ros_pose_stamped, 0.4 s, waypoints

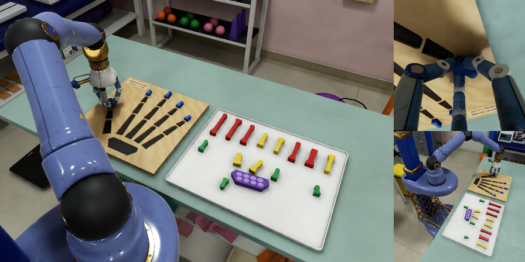R 487 387 35, 0 0 -100, 84 55 0, 13, tips 0 -14 146, 13 7 147, -13 7 147. Base. Camera -113 -287 741, 62 34 -71, 48 -88 -1
pose: {position: {x: 0.4866, y: 0.3870, z: 0.0353}, orientation: {x: -0.475, y: -0.880, z: 0.000, w: 0.002}}
gripper: {position: 0.0126}
thumb: {thumb_x: 0.0000, thumb_y: -0.0139, thumb_z: 0.1459}
index: {index_x: 0.0126, index_y: 0.0071, index_z: 0.1473}
middle: {middle_x: -0.0128, middle_y: 0.0070, middle_z: 0.1472}
base: {forward: 0.0000, left: 0.0000, turn_left: 0.000}

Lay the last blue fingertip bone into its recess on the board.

pose: {position: {x: 0.4865, y: 0.3873, z: 0.0292}, orientation: {x: -0.475, y: -0.880, z: -0.001, w: 0.002}}
gripper: {position: 0.0000}
thumb: {thumb_x: 0.0000, thumb_y: -0.0119, thumb_z: 0.1450}
index: {index_x: 0.0067, index_y: 0.0055, index_z: 0.1450}
middle: {middle_x: -0.0074, middle_y: 0.0051, middle_z: 0.1450}
base: {forward: 0.0001, left: 0.0002, turn_left: 0.000}
